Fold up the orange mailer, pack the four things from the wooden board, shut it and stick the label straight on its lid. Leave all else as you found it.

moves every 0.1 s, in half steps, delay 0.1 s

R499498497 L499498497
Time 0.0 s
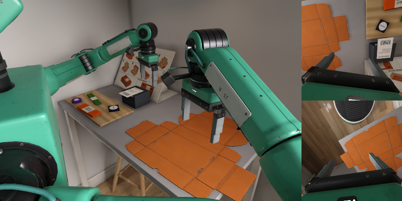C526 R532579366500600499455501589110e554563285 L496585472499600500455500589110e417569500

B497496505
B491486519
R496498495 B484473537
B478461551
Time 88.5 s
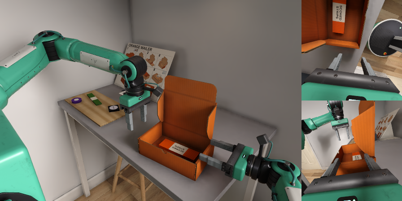C526 R544611386420503559559500580080e558605266 L484605415501600500437500422062e399538453

L419500593500508503500e397516509
L427502600498508501500e405516503
L434502601500508500500e412520499
L436504603501508502500e425520496
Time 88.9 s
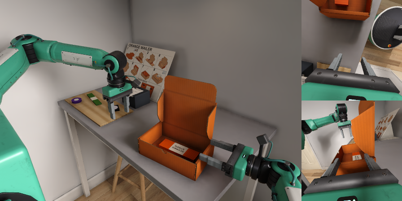C526 R544611386420503559559500580080e558605266 L468605432500600500433500426062e376542456

L438502603501508502500e434518494
L438502603501508502500e441520493
L437504604501508502500e447514490
L438504603500508500500
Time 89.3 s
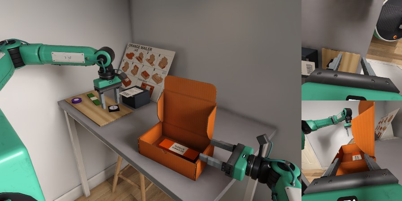C526 R544611386420503559559500580080e558605266 L452606458500600500428500430062e359546454

L438502603500508500500
L438502603501510502500
L438502603501510502500
L440500602501508502500e486506496
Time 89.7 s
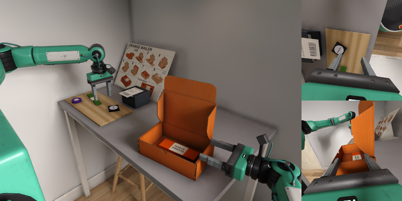C526 R544611386420503559559500580080e558605266 L438607481500600499424499436062e350550452

L438502603503508500500e497498500
L440502602503508500497
L441500603500508500500
L441502601500508500500
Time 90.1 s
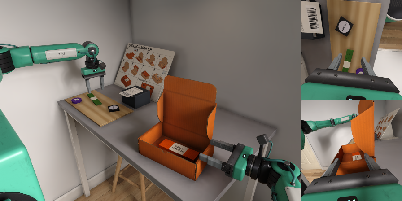C526 R544611386420503559559500580080e558605266 L426608501500600499420500440062e348550451

L450502586503508500500
L462498567503506500500
L482498537
hold
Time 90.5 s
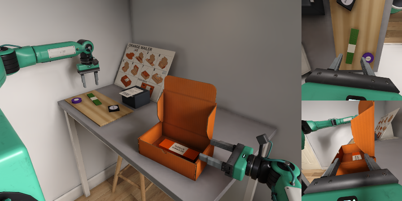C526 R544611386420503559559500580080e558605266 L413608523500600499416500445059e352552453

hold
hold
hold
hold
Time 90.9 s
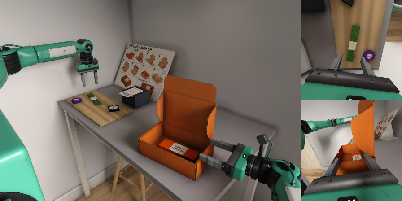C526 R544611386420503559559500580080e558605266 L412608525500600500416500445059e353552453

L504498499
hold
hold
L503498497
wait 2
